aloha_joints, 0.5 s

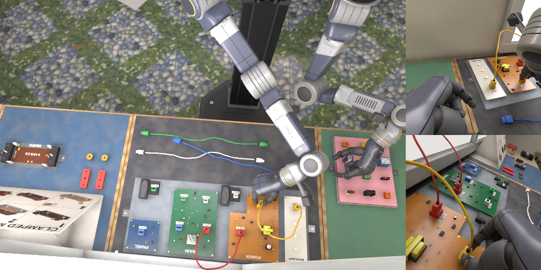R joints -47 62 30 25 -70 -93 128, 587 26 46, 31 -5 -95, 6 -100 8, 2, tips 18 34 124, 16 57 126, 7 45 62, -10 43 56, -22 42 51. L joints -7 25 55 99 35 -107 -18, 463 258 114, 1 -67 -75, -100 -1 0, 23, tips 15 -20 124, 15 -73 125, 6 -43 74, -10 -41 67, -21 -40 59. Torso joints 563. Base. Camera 798 -128 1092, -38 -5 -92, -9 100 -1
[-0.117, 0.438, 0.958, 1.732, 0.611, -1.869, -0.321, 0.24, 0.015, -0.020, 0.124, 0.015, -0.073, 0.125, 0.006, -0.043, 0.074, -0.010, -0.041, 0.067, -0.021, -0.040, 0.059, -0.822, 1.074, 0.525, 0.438, -1.224, -1.620, 2.236, 0.02, 0.018, 0.034, 0.124, 0.016, 0.057, 0.126, 0.007, 0.045, 0.062, -0.010, 0.043, 0.056, -0.022, 0.042, 0.051, 0.563, 0.000, 0.000, 0.000]

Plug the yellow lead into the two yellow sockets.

[-0.185, 0.451, 0.812, 1.790, 0.403, -1.861, -0.280, 0.30, 0.015, -0.016, 0.124, 0.015, -0.076, 0.125, 0.006, -0.044, 0.074, -0.010, -0.041, 0.067, -0.021, -0.040, 0.060, -0.919, 0.987, 0.565, 0.676, -1.240, -1.694, 2.113, 0.07, 0.018, 0.030, 0.124, 0.016, 0.062, 0.126, 0.006, 0.045, 0.062, -0.010, 0.043, 0.056, -0.022, 0.042, 0.052, 0.563, 0.000, 0.000, 0.000]
